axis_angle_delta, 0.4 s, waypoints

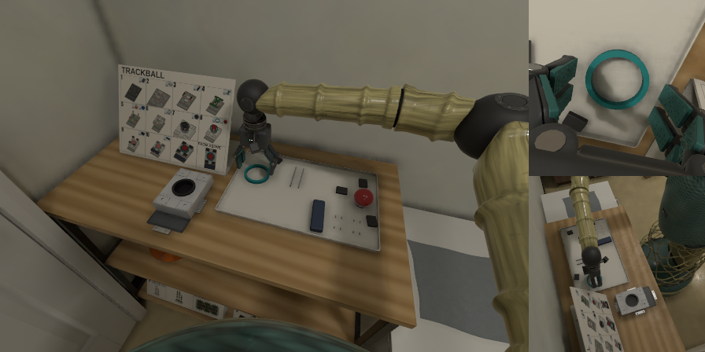R 674 212 849, 1 -1 -100, 1 100 -1, 94. Base. Camera 128 23 1369, 68 20 -70, 29 -96 0

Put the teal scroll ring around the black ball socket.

position: 0.1 0.0 -3.0
base: 0.0 0.0 0.0
